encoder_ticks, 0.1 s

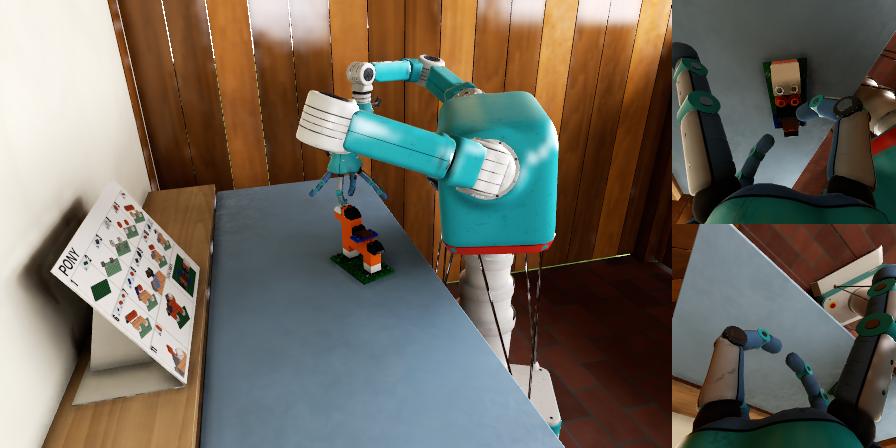R joints 81 88 -59 119 105 -94 -55, 396 -345 199, 1 0 -100, -29 96 0, 11, tips 0 -13 111, 96 0 108, 0 12 111, -92 0 112. L joints 112 50 -86 118 -70 79 -9, 362 101 176, -3 2 -100, -12 -99 -1, 37, tips 0 26 112, 95 0 110, 0 -25 112, -96 0 108. Torso joints 305. Base. Camera 126 1216 651, 21 -88 -43, -98 -21 -5
2969,3049,1382,3408,3247,973,1423,11,0,-13,111,96,0,108,0,12,111,-92,0,112,3318,2613,1071,3391,1255,2942,1950,37,0,26,112,95,0,110,0,-25,112,-96,0,108,305,0,0,2048

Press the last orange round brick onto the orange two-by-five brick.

2969,3049,1382,3408,3247,973,1423,12,0,-13,111,96,0,108,0,13,111,-95,0,109,3315,2724,1065,3451,1261,2954,1898,78,0,49,123,96,0,108,0,-48,122,-95,0,109,305,0,0,2048
